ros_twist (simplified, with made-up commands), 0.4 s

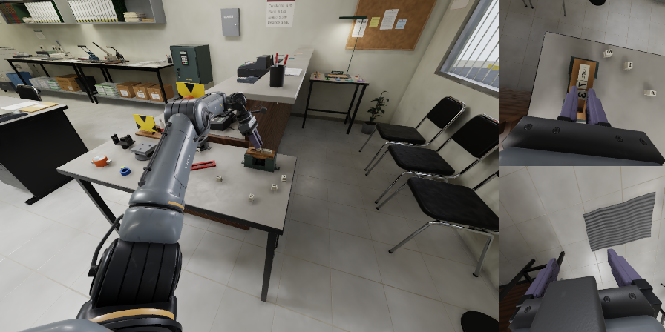R 462 46 707, 0 1 -100, -59 -81 -1, 94. L 379 777 971, 40 -24 -88, -51 -86 0, 19. Base. Head 77 37. Camera 179 85 1394, 18 78 -61, 97 -22 0

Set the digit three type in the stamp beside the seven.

right_twist: {linear: {x: 0.000, y: 0.000, z: 0.000}, angular: {x: 0.00, y: 0.00, z: 0.00}}
right_gripper: {position: 0.094}
left_twist: {linear: {x: 0.002, y: 0.000, z: -0.027}, angular: {x: 0.00, y: 0.00, z: 0.00}}
left_gripper: {position: 0.000}
cmd_vel: {linear: {x: 0.000, y: 0.000}, angular: {z: 0.000}}
head: {pan: 0.00, tilt: 0.00}
